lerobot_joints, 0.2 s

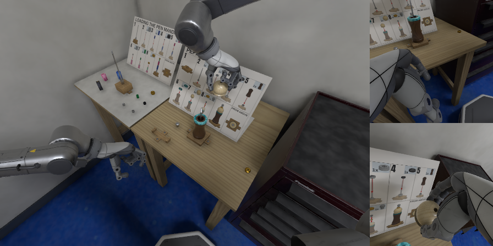R joints 115 44 -114 91 -80 95 -32, 591 -183 266, 2 0 -100, 1 -100 0, 48, tips 13 19 134, 26 82 135, 7 82 135, -11 47 60. L joints 48 74 -78 136 77 -28 21, 400 145 63, -39 -28 -88, -58 81 0, 27, tips 15 -21 122, 17 -81 123, 7 -47 80, -11 -43 71. Torso joints 729. Base. Camera 133 -7 624, 64 -7 -76, -11 -99 0
{"right_j1.pos": 114.8, "right_j2.pos": 44.3, "right_j3.pos": -113.8, "right_j4.pos": 90.8, "right_j5.pos": -79.7, "right_j6.pos": 94.8, "right_j7.pos": -32.2, "right_grip.pos": 46, "right_thumb_x.pos": 13.3, "right_thumb_y.pos": 18.5, "right_thumb_z.pos": 134.0, "right_index_x.pos": 26.0, "right_index_y.pos": 82.2, "right_index_z.pos": 135.2, "right_middle_x.pos": 7.2, "right_middle_y.pos": 82.4, "right_middle_z.pos": 135.3, "right_ring_x.pos": -10.8, "right_ring_y.pos": 46.8, "right_ring_z.pos": 60.2, "left_j1.pos": 47.5, "left_j2.pos": 74.0, "left_j3.pos": -78.2, "left_j4.pos": 136.0, "left_j5.pos": 76.6, "left_j6.pos": -28.2, "left_j7.pos": 21.0, "left_grip.pos": 26, "left_thumb_x.pos": 14.8, "left_thumb_y.pos": -20.7, "left_thumb_z.pos": 122.2, "left_index_x.pos": 16.5, "left_index_y.pos": -81.1, "left_index_z.pos": 123.2, "left_middle_x.pos": 6.9, "left_middle_y.pos": -46.8, "left_middle_z.pos": 80.2, "left_ring_x.pos": -10.9, "left_ring_y.pos": -43.5, "left_ring_z.pos": 71.3, "t1.pos": 728.9, "forward.pos": 0.0, "left.pos": 0.0, "turn_left.pos": 0.0}

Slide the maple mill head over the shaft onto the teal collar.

{"right_j1.pos": 114.7, "right_j2.pos": 39.0, "right_j3.pos": -113.1, "right_j4.pos": 90.5, "right_j5.pos": -77.8, "right_j6.pos": 94.2, "right_j7.pos": -30.0, "right_grip.pos": 32, "right_thumb_x.pos": 14.0, "right_thumb_y.pos": 29.7, "right_thumb_z.pos": 132.7, "right_index_x.pos": 25.4, "right_index_y.pos": 77.7, "right_index_z.pos": 134.4, "right_middle_x.pos": 7.0, "right_middle_y.pos": 75.9, "right_middle_z.pos": 134.0, "right_ring_x.pos": -10.8, "right_ring_y.pos": 46.2, "right_ring_z.pos": 60.3, "left_j1.pos": 47.4, "left_j2.pos": 74.0, "left_j3.pos": -78.2, "left_j4.pos": 135.9, "left_j5.pos": 76.5, "left_j6.pos": -28.1, "left_j7.pos": 21.0, "left_grip.pos": 27, "left_thumb_x.pos": 14.8, "left_thumb_y.pos": -20.0, "left_thumb_z.pos": 122.2, "left_index_x.pos": 16.4, "left_index_y.pos": -81.6, "left_index_z.pos": 123.5, "left_middle_x.pos": 6.9, "left_middle_y.pos": -46.8, "left_middle_z.pos": 80.2, "left_ring_x.pos": -10.9, "left_ring_y.pos": -43.4, "left_ring_z.pos": 71.2, "t1.pos": 729.7, "forward.pos": -0.1, "left.pos": -0.1, "turn_left.pos": 0.0}
